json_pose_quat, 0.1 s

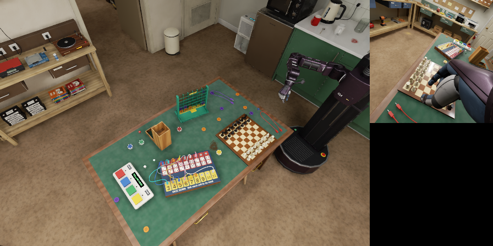R 517 -206 315, -4 34 -94, 99 12 0, 13, tips 13 22 104, 12 57 106, 6 36 63, -8 33 55, -18 33 50. Base. Camera 1695 302 1472, -30 -50 -81, -86 52 0
{"arm": {"position": [0.517, -0.206, 0.315], "rotation": [0.131, -0.653, -0.737, -0.114], "gripper": 0.013, "thumb": [0.013, 0.022, 0.104], "index": [0.012, 0.057, 0.106], "middle": [0.006, 0.036, 0.063], "ring": [-0.008, 0.033, 0.055], "little": [-0.018, 0.033, 0.050]}, "base": [0.000, 0.000, 0.000]}

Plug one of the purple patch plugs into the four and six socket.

{"arm": {"position": [0.518, -0.205, 0.315], "gripper": 0.012, "index": [0.012, 0.058, 0.105], "middle": [0.006, 0.037, 0.063], "ring": [-0.009, 0.033, 0.055]}, "base": [-0.011, -0.045, 0.048]}
